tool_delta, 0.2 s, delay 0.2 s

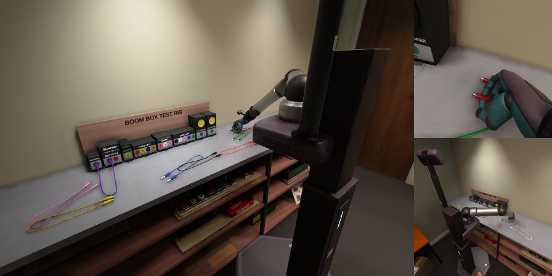R 194 520 1338, -32 94 -13, -40 0 92, 0, tips 18 35 106, 19 57 107, 6 43 67, -10 40 59, -21 40 53. Base. Camera 515, -1 38 92, 100 3 0

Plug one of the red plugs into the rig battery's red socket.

R504499490500500500500t504525482i506477482m500501498r500502499l500501498 B500500500
